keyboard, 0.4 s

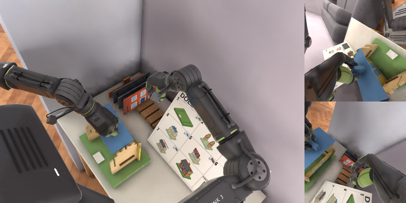R 65 702 525, 3 100 2, -64 1 77, 17, tips 15 31 124, 23 63 125, 6 63 125, -10 40 66, -21 39 60. L -95 749 424, 25 84 49, -62 -25 74, 7, tips 15 -36 125, 24 -58 126, 6 -59 125, -10 -43 56, -22 -42 51. Base. Camera 1744, 6 81 58, 100 -7 0

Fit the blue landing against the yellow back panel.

R> x1 L> a1 f44 w1 k1 l1 x7 thumb 0 1 1
